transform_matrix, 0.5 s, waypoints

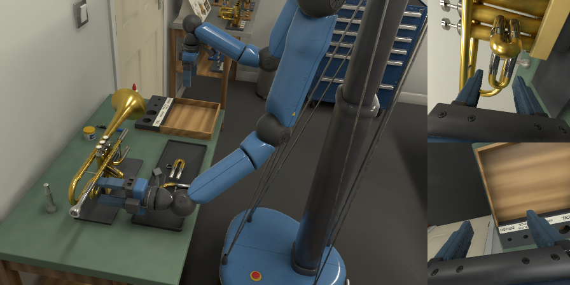R 487 -226 141, 0 0 -100, 0 100 0, 94. L 558 450 102, 100 7 1, 1 -3 -100, 54. Base. Camera 155 1153 826, 12 -81 -57, -98 -20 7
right matrix: -1.000 0.000 -0.001 0.487 0.000 1.000 0.000 -0.226 0.001 0.000 -1.000 0.141; gripper: 0.094
left matrix: 0.066 0.012 0.998 0.558 -0.997 -0.031 0.066 0.450 0.032 -0.999 0.009 0.102; gripper: 0.054
base: 0.000 0.000 0.000

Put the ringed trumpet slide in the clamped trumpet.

right matrix: -1.000 0.000 0.000 0.485 0.000 1.000 0.000 -0.226 0.000 0.000 -1.000 0.141
left matrix: -0.273 -0.004 0.962 0.503 -0.900 0.355 -0.254 0.409 -0.340 -0.935 -0.101 0.114
